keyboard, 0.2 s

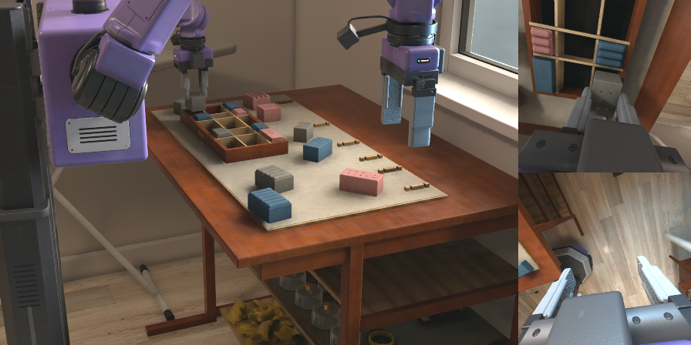R 206 361 1070, 0 100 0, 22 0 -98, 94. L -176 586 2020, 1 100 -1, -92 0 -39, 38. Base. Camera 679, 0 37 93, 100 1 0

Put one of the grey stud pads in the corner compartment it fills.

L> f13 x9
